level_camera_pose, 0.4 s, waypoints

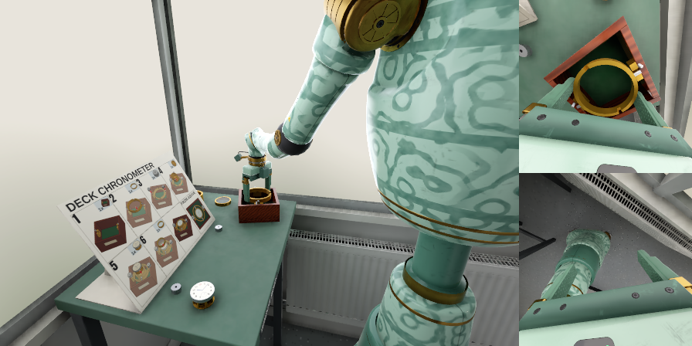R 520 357 778, 0 100 1, 89 0 47, 110. L -15 434 905, -1 100 0, 69 1 73, 103. Base. Camera 517, -1 36 93, 100 2 0
R630589445500600501589500547110 L496608476499600500569501573103 B500500500

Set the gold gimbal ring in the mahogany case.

R630589444 L497611476499600500569501572090
